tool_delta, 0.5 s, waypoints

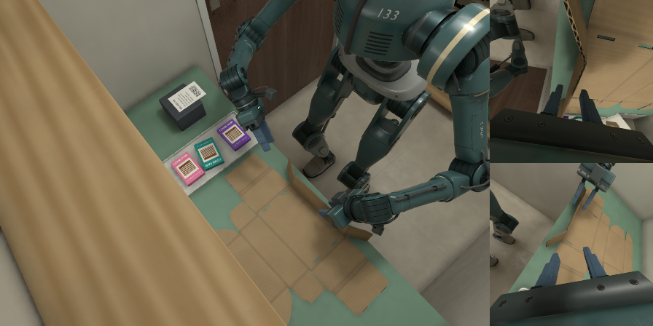R -27 900 500, 40 70 -59, -20 -56 -80, 45. L 136 992 325, -41 86 30, -75 -12 -65, 33. Base. Camera 1060, -9 90 44, 99 10 0

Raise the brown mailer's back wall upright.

R496498502501503507500 L500500525499500500467 B500500500
